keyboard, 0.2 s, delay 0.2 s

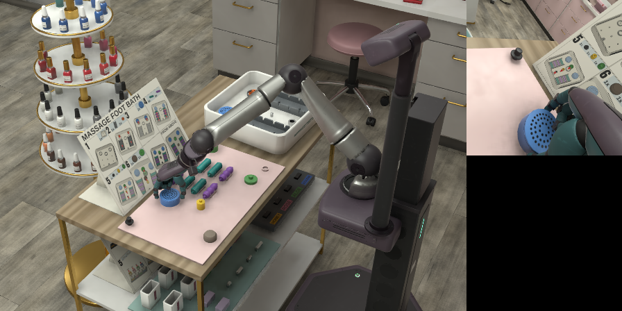R -207 1443 1710, 0 100 0, -100 0 0, 45, tips 15 7 125, 15 90 126, 6 43 74, -10 40 66, -21 39 60. Base. Camera 1474, 0 60 80, 100 0 0

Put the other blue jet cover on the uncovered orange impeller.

> x20 thumb 0 8 -1 index 1 -9 0 middle 0 0 -3 ring 0 0 -3 little 1 0 -3
